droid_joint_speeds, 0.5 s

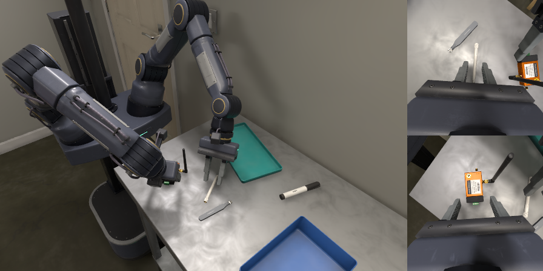R joints -14 52 -2 73 9 73 60, 498 -22 41, -33 37 -87, 75 66 -1, 70. L joints -10 44 -7 85 16 38 111, 594 86 37, 25 -43 -87, -87 -50 0, 32. Torso joints 480. Camera 984 -245 643, -60 47 -65, 62 78 -2

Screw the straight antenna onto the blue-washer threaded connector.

[0.01, 0.06, 0.00, 0.05, 0.00, -0.11, -0.02, 0.37, 0.03, 0.10, 0.02, -0.01, 0.03, -0.09, -0.04, 0.71, 0.000]
